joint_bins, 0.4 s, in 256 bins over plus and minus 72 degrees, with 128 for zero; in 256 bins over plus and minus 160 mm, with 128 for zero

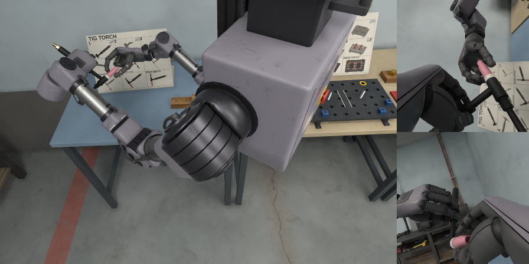R joints 24 -5 96 58 -61 5, 623 -26 1218, 9 91 -40, 92 9 39, 22, tips 13 28 124, 22 65 125, 5 65 125, -12 42 57, -28 39 52. L joints 39 -8 90 51 -79 -91, 678 30 1250, 70 -37 -61, 17 92 -36, 14, tips 15 -31 124, 22 -60 126, 5 -60 125, -12 -59 122, -30 -55 109. Torso joints 642. Base. Camera -118 420 1803, 40 -49 -78, -83 -56 -7

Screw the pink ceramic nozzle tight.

126 135 133 133 127 132 84 129 128 128 128 128 129 128 129 128 128 127 133 128 127 131 128 128 128 128 128 128 0 128 128 128 128 128 128 128 128 128 128 127 128 128 128 128 128 128 128 128
